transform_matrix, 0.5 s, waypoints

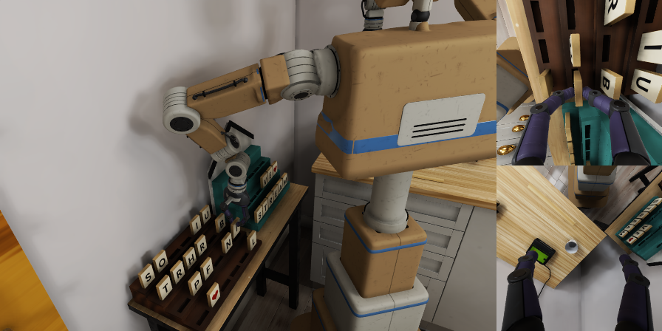R 397 -101 1304, 0 0 -100, 0 100 0, 126, tips 0 -74 146, 0 74 147. L 170 450 906, 8 11 -99, 61 78 14, 7, tips 0 11 146, 0 -13 146. Base. Camera -705 515 1646, 85 -12 -51, -18 -98 -6
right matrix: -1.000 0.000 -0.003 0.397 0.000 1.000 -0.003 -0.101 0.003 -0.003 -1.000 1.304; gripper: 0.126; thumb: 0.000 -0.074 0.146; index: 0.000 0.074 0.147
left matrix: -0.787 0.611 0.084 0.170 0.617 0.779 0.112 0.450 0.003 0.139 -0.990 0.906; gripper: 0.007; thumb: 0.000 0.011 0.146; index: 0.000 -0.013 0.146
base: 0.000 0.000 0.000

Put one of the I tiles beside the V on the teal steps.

right matrix: -1.000 0.000 -0.002 0.397 0.000 1.000 -0.001 -0.101 0.002 -0.001 -1.000 1.304
left matrix: -0.786 0.613 0.080 0.211 0.618 0.780 0.103 0.421 0.001 0.131 -0.991 0.955; gripper: 0.000; thumb: 0.000 0.001 0.141; index: 0.000 0.003 0.140
